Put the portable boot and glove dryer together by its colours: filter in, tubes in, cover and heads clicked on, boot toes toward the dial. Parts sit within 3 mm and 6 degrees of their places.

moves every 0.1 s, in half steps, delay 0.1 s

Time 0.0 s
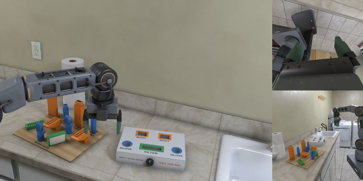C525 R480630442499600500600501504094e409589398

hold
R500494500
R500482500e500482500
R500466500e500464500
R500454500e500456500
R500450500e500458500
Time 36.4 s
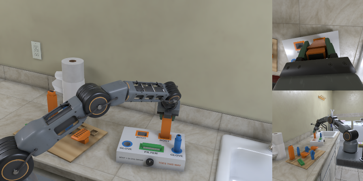C525 R547662524508586550599500485043e471608456

R500512500
R500512500
R500510500
R500510500
R500510500
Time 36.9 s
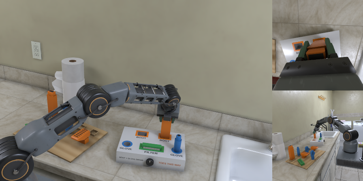C525 R547665524508586550599500485043e471609457

R500510500
R500510500
R500508500
hold
hold
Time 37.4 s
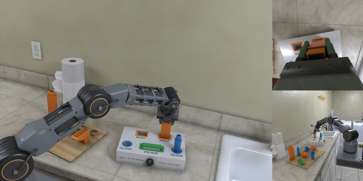C525 R547667524508586550599500485043e472610457

R500502500500500500517
hold
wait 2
R500500500
hold
R499490496
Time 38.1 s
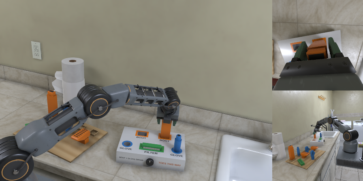C525 R547667524508586550599500485060e472610457

R497474485
R496452472
R496432460
R476432466498500502500
R444446484493500503500
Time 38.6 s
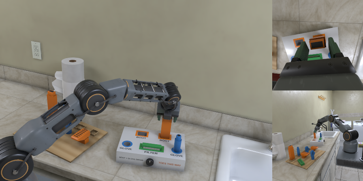C525 R546656518508586550599500485060e467600452

R416468509489502502500
R400490528487502501500
R394506539487502501497
R391512542487502503500
R391512542487504503500
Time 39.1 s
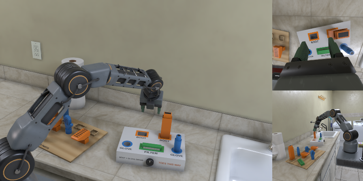C525 R518652524507591540598500483060e451586453

R391514542487504503500
R391514544487502503500
R392514545487502503500
R392514545487502503500
R391514542487502503500
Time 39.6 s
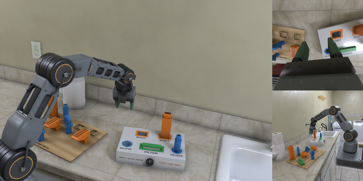C525 R491655535506596529598500480057e438582457

R391514542487504503497
R391514542487504503500
R392514545487502503500
R392514545487502503500
R391514544489502504500
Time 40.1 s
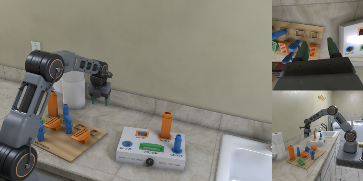C525 R458659548504599515597500477054e428583465

R391514542489504504500
R393514543487504503500
R395516541487502505500
R404520539489502504497
R413524535491502504500
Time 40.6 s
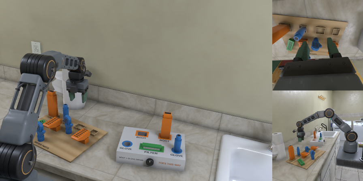C525 R432663559501600504597500474054e419591477

R433526527493502503500
R460524516
R482518508500500502500
R493512503500500502500
R498508500
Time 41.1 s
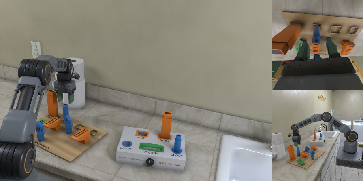C525 R419669564500600500596500473051e415597482

R500504500
hold
hold
hold
hold
R500514498
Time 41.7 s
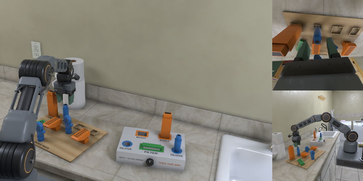C525 R419670564499600500596500473051e415597483

R498528498
R498538500
R500544500
R500548500
R500548500
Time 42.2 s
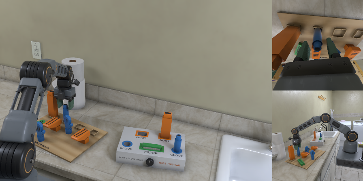C525 R419682564499600500596500473051e415600485

R500540500
R500530498
R500514500
hold
R500500500
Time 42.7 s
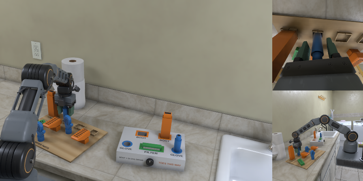C525 R419687564499600500596500473051e415602487

R500500498500500500466
hold
hold
hold
hold
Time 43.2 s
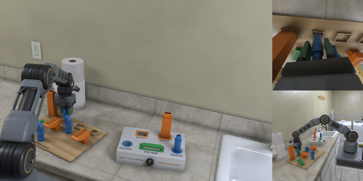C525 R419687563499600500596500473029e415602486

hold
hold
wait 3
R500480500
R505458497
R528446481
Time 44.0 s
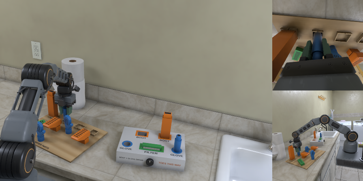C525 R419684563499600500596500473028e415600485

R557448461500502500500
R579458443500504500500
R592472433498504500500
R597480428498504500500
R599484427498506500500
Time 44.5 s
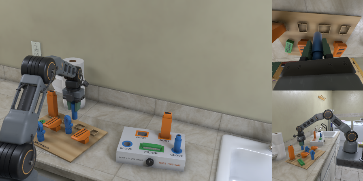C525 R440673548499600500595501470028e424588473

R601486427500506500500
R601486427500504500500
R601486427498504500500
R601486429498504498500
R601486429500504498500
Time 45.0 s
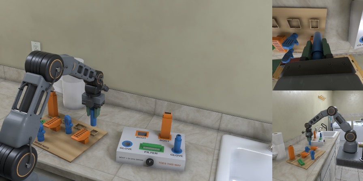C525 R465669530499600500594501466028e433582461

R599486427500506500500
R599486429498506500500
R596490430
R591496437498504498500
R579504443
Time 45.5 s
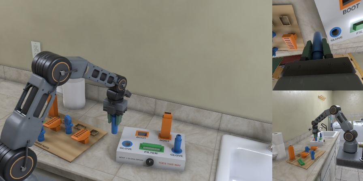C525 R491666511499600500593501462028e441581453

R555512461500502500500
R531516478500502500500
R512514492
R502510498
R500506500
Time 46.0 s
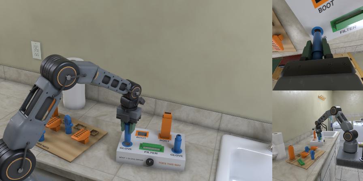C525 R502669503500600500592500460028e446583452

hold
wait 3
R500500502
R500504502
R500506500
R500506500502500500500
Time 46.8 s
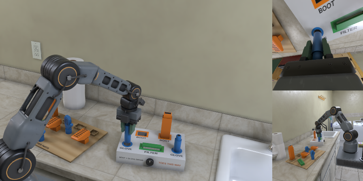C525 R502670503500600500592500460028e446583453

R500506500
R500508500
R500508500
R500508500
R498508500
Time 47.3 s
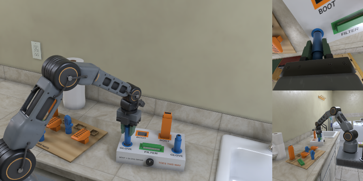C525 R502672504500600501592501460028e447583453

R498508500
R500508500
R500510500
R500510500
R500510500
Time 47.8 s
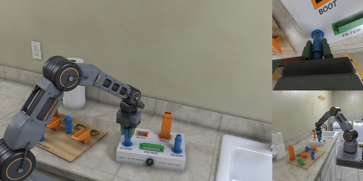C525 R502675503500600501592501460028e447584453

R500510500
R500510500
R500510500
R500510500
R500510500
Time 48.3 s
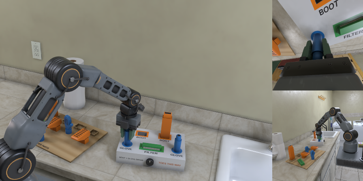C525 R502678503500600501592501460028e448585454

R500510500
R500510500
R500510500
R500508500
hold
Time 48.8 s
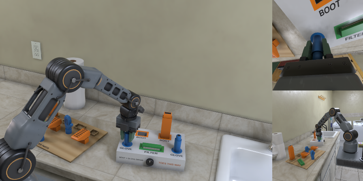C525 R502680503500600501592501460028e449586455

hold
R500502500500500500518
hold
hold
hold
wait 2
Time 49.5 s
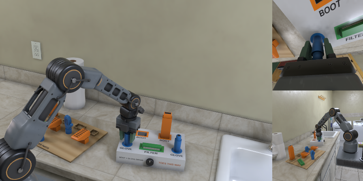C525 R502681503500600501592501460046e449586455

R500488500
R500468500
R495442503
R488420508
R466422524500502500503
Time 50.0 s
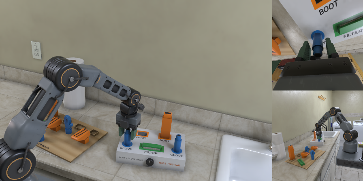C525 R501672504500600501592501460046e445582452

R433444545
R409466563502504500504
R398480568502504498500
R395486570502504498506
R395488572502504500500
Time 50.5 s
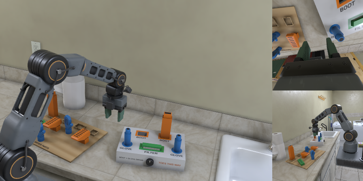C525 R480660518501600502591500458052e433578454

R395490572502504500500
R395490572504504501500
R395490572504504499505
R395490574
R395492574502504500500
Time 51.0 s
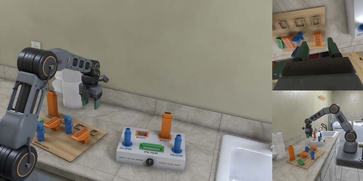C525 R451657538502600504589500454057e424580461

R397492572502504500500
R397490570504504501504
R395490572504504499500
R395490572
R397492570502504500500
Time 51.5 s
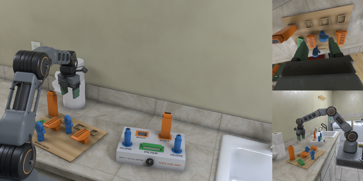C525 R420654559503600505587500451061e414588474

R404496568504504501504
R411504563
R430510551502502500500
R457516532
R480516516
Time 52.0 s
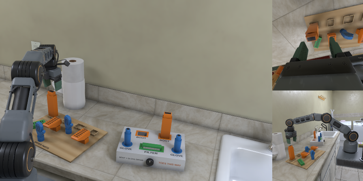C525 R399654573503600507586500449065e406602486

R494512507
R500508502
R502504500
hold
hold
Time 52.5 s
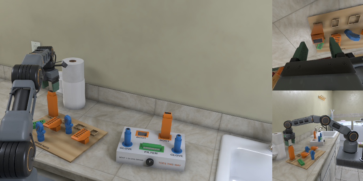C525 R398657575503600507586501449065e405604487

hold
hold
R500514500
R502528500
R502540502
R504546503
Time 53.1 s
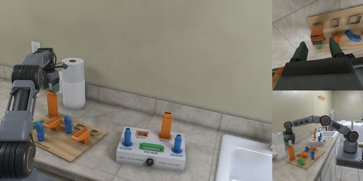C525 R398661575503600507586501449065e405605488

R504550503
R504550503
R501540504
R502530502
R500516500
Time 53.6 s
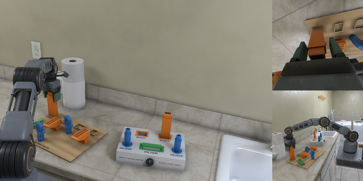C525 R399674576503600507586501449065e405608490

hold
R500500500
R500500500500500500466
hold
hold
hold
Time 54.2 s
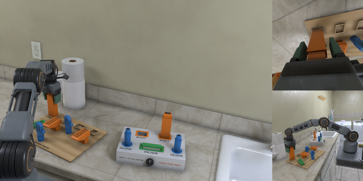C525 R399675576503600507586501449054e405608490

hold
hold
hold
hold
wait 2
R500478500
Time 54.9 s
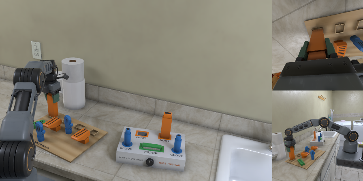C525 R399675576503600507586501449043e405608490

R506458499500498500500
R533446487500496500500
R567450471500494500500
R594460463500492500500
R605474457500490500500
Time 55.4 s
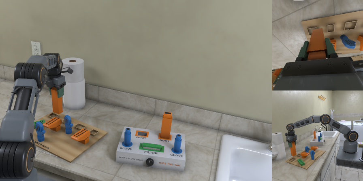C525 R414662570503600508589501454043e411598484

R612484454498490500500
R615486451498490498500
R615488451500490498500
R614488453500490500500
R614488453500490500500
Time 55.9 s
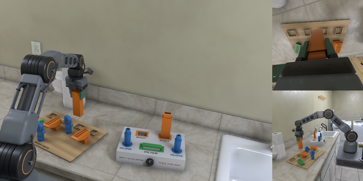C525 R442659558502600508592501462043e424589474

R614488453498490500500
R614488453498490500500
R614488453500490500500
R617488451500490498500
R615488451500490498500
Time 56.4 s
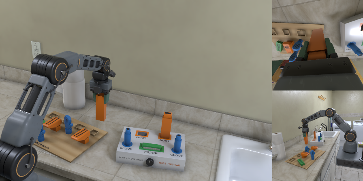C525 R477656543502600508596501472043e435587467

R614488453498490500500
R614488453498490500500
R612490454500490500500
R609492456500490500500
R603500458500492498500
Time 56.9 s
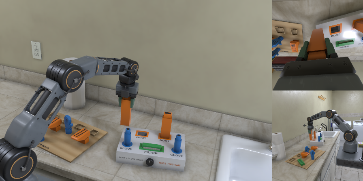C525 R505653532500600508598501481043e449592464

R590508462500492498500
R561512472
R533516487500498500500
R513514497
R504510499
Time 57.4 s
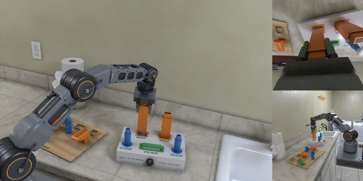C525 R520656526500600509599501485043e458599464

hold
R500502500
hold
hold
R498500500
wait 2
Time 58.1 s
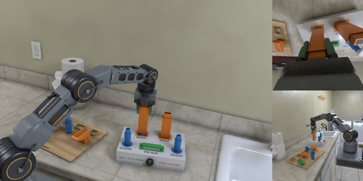C525 R520657525500600509599501485043e458599464

hold
R500502500
R500504500
R498506502
R498506502500500498500
R498506502
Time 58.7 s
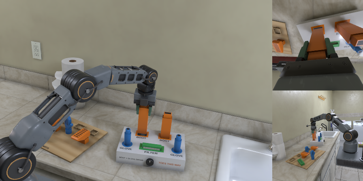C525 R519659526501600509599500485043e457599464

R500506500
R500508500
R500508500
R500506500
R500508500
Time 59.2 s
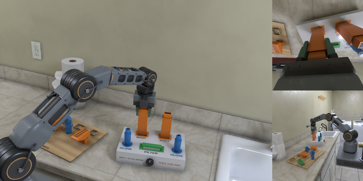C525 R519660526501600509599500485043e457599464

R500508500
R500508500
R500510500
R500510500
R500510500
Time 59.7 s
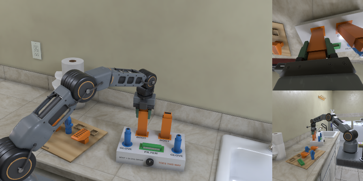C525 R519663526501600509599500485043e458599464

R500510500
R500510500
R500510500
R500510500
R500510500
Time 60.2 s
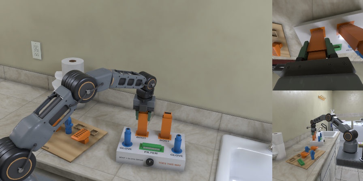C525 R519666526501600509599500485043e458600465

R500510500
R500510500
R500508500
hold
hold
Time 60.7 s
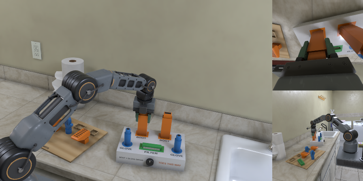C525 R519668526501600509599500485043e458600465

R500502500500500500517
hold
hold
hold
hold
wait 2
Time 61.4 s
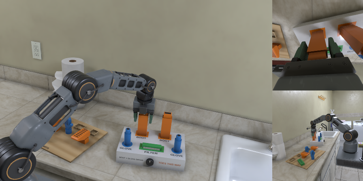C525 R519669526501600509599500485060e458601465

hold
R500488498
R499468496
R497442495
R495416493
R470418498500504500500
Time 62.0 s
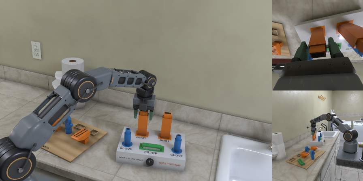C525 R519659525501600509599500485060e457597463

R431442506498512500500
R399474515498518502500
R385502521498520502500
R381522522498520502500
R381530524498520502500
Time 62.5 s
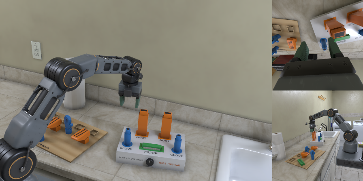C525 R496650528502600507596500471060e441584460

R381532524498522502497
R381532524498522502500
R381530524500520502500
R381530524500520502500
R381532522498522502500
